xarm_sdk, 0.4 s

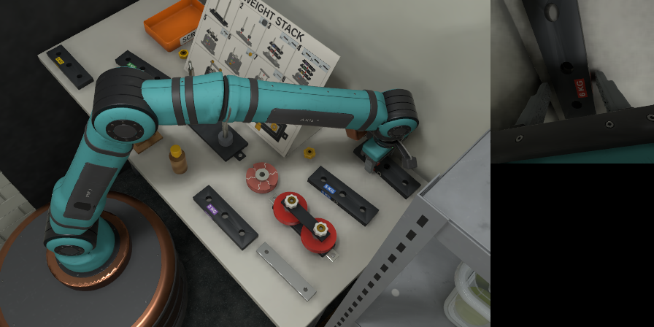R 500 -726 21, 14 -6 -99, -89 43 -16, 64. Camera -195 -677 1001, 47 22 -85, 43 -91 0
arm.set_servo_cartesian([500.0, -725.8, 21.3, -171.0, 0.3, -115.5])
arm.set_gripper_position(497)

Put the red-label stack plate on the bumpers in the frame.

arm.set_servo_cartesian([499.9, -725.9, 19.0, -170.7, 0.1, -115.5])
arm.set_gripper_position(343)
